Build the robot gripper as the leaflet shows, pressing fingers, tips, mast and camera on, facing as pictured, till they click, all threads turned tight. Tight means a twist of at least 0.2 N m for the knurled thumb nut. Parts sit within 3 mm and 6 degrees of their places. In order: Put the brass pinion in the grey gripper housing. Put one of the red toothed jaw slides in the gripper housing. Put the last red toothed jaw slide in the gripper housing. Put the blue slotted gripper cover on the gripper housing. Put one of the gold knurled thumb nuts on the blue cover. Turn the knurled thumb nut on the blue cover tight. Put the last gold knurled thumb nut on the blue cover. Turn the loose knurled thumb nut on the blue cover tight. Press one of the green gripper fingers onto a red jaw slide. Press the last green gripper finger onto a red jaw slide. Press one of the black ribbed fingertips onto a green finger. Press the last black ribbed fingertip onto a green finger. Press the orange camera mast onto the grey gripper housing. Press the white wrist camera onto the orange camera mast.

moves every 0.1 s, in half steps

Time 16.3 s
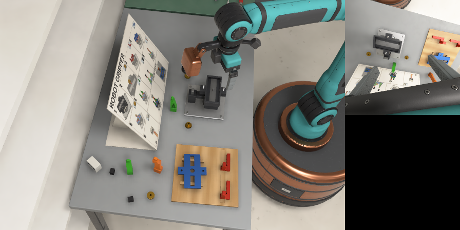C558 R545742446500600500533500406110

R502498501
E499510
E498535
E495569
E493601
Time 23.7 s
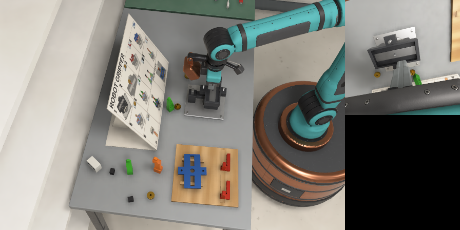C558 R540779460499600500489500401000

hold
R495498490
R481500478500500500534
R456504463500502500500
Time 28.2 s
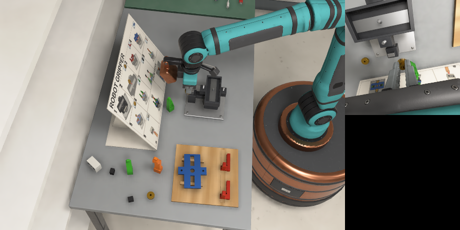C558 R523783460500600500492500400012

R616468519
R602494516
R581510512
R551520508
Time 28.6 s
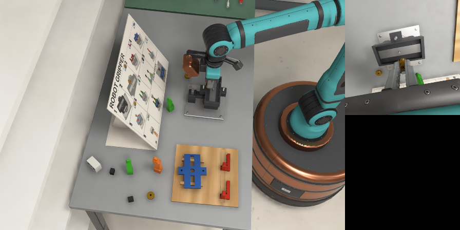C558 R541780464500600500492500400012

R526520504
R510514501
hold
hold
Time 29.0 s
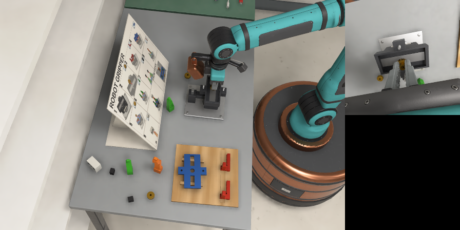C558 R544783464500600500492500400012

hold
R502498500500498502500
R502498500500496502500
R502500500500492502500
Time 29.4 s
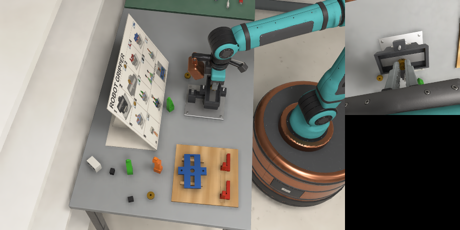C558 R544783464499600500494500400012

R502504500
R502508500
R502510500
R502510500
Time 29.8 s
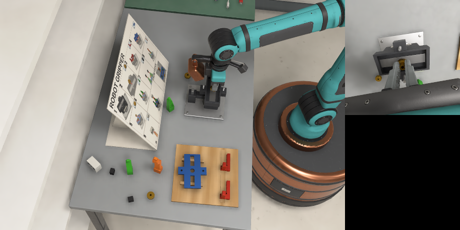C558 R544785464499600500496500400012

R502510500
R502510502
R502510502
R502508500
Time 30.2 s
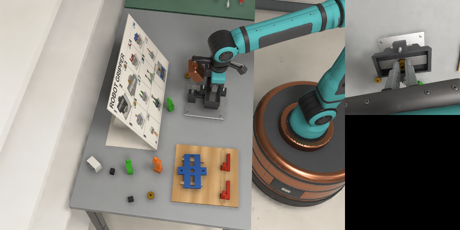C558 R544787464499600500496500400012

R502506500
hold
hold
R502500500500500500514
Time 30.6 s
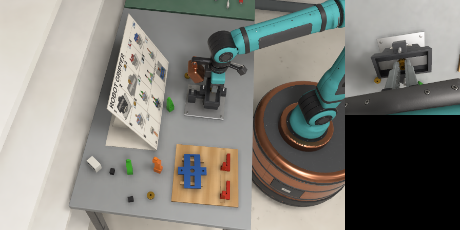C558 R544787464499600500496500400014

hold
hold
hold
R502494500
R502484500
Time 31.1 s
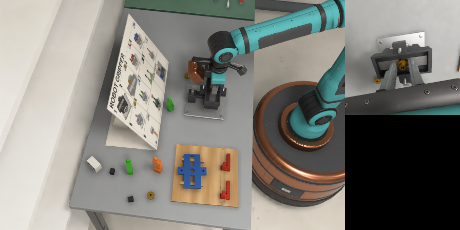C558 R544787464499600500496500400026

R502474498
R503468486
R505470468500500500510
R509480432
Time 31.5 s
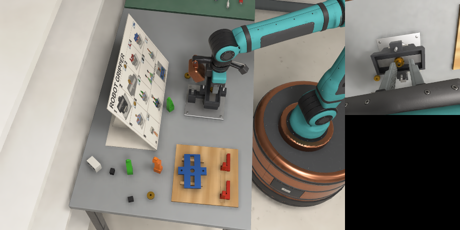C558 R545782460499600500496500400036

R512494401500502500500
R515508375
R514514363500502500500
R515518359500502500500
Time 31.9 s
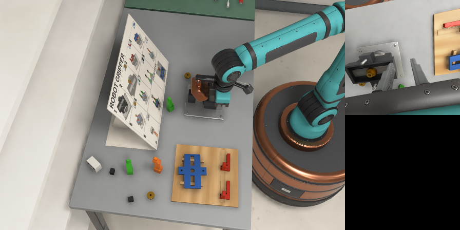C558 R547784439499600501495501400036

R515520357
R517524359498504500500
R514526359
R514528365498504498500
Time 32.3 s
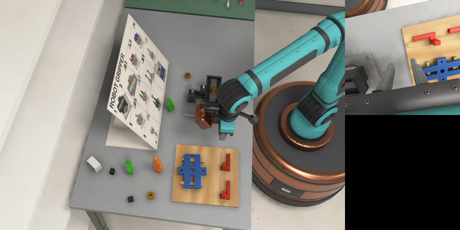C558 R549788413499600501493501400036

R513530373
R512532391
R509530413498502500500
R506528445
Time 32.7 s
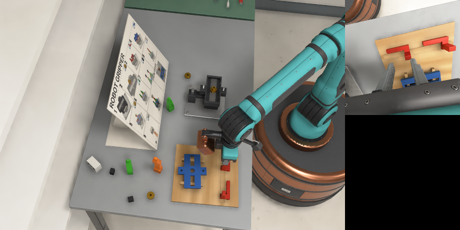C558 R551794394500600501492501400036

R504522472
R503514490
hold
hold
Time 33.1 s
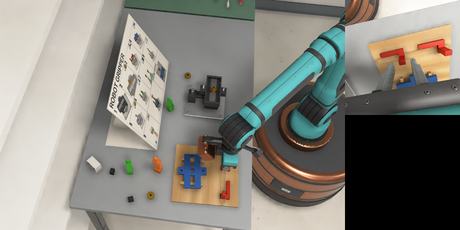C558 R552797392500600500492500400036

hold
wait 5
R500506504
R498516504
R498528504
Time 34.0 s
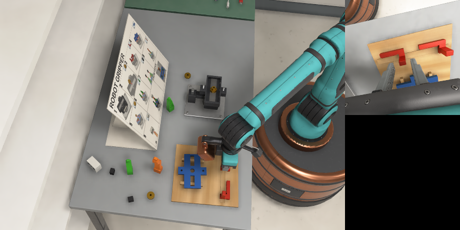C558 R551798392500600500492500400036

R500532502
R502530502
R502526502
R500518502
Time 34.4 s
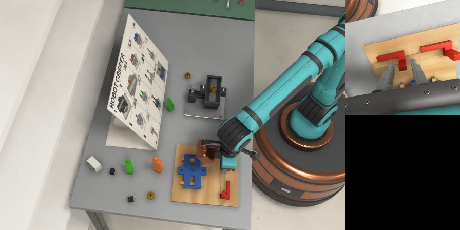C558 R551804392500600500492500400036

R500512502
hold
hold
hold
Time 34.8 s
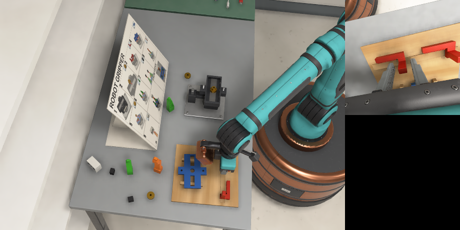C558 R551806392500600500492500400036

R502498502500500500464
hold
hold
hold
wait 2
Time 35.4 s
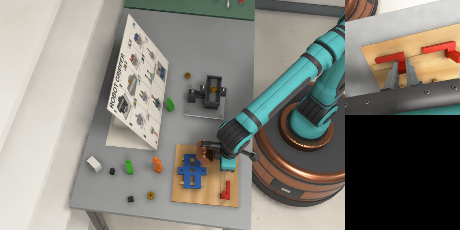C558 R551806392500600500492500400015

R500484502
R498466504
R489436517
R477414538
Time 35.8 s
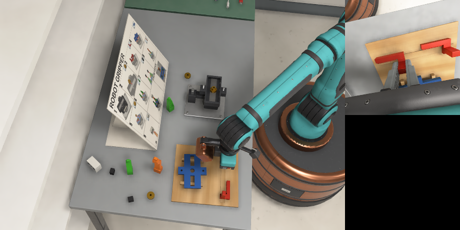C558 R550799394500600500492500400015

R462406571500502500500
R452414598
R452432623500502500500
R458446634500502500500
